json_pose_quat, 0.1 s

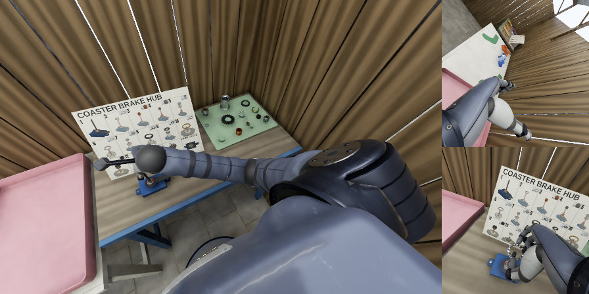R 499 28 1002, 10 36 -93, 97 -24 1, 22, tips 17 21 107, 17 72 108, 6 44 67, -10 41 59, -21 40 54. L 476 444 1338, 100 1 7, -2 -92 40, 96, tips 15 12 123, 21 -106 124, 4 -106 125, -13 -107 122, -28 -104 102. Base. Head -36 55. Camera 109 -43 1518, 47 -34 -82, -59 -80 0
{"right": {"position": [0.499, 0.028, 1.002], "rotation": [0.113, -0.771, -0.607, -0.154], "gripper": 0.022, "thumb": [0.017, 0.021, 0.107], "index": [0.017, 0.072, 0.108], "middle": [0.006, 0.044, 0.067], "ring": [-0.010, 0.041, 0.059], "little": [-0.021, 0.040, 0.054]}, "left": {"position": [0.476, 0.444, 1.338], "rotation": [0.147, 0.667, 0.142, 0.716], "gripper": 0.096, "thumb": [0.015, 0.012, 0.123], "index": [0.021, -0.106, 0.124], "middle": [0.004, -0.106, 0.125], "ring": [-0.013, -0.107, 0.122], "little": [-0.028, -0.104, 0.102]}, "base": [0.000, 0.000, 0.000], "head": [-0.636, 0.953]}

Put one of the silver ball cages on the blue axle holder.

{"right": {"position": [0.499, 0.028, 0.999], "gripper": 0.018, "thumb": [0.017, 0.023, 0.106], "index": [0.017, 0.069, 0.107], "ring": [-0.010, 0.042, 0.059], "little": [-0.021, 0.041, 0.053]}, "left": {"position": [0.476, 0.444, 1.339]}, "head": [-0.634, 0.954]}
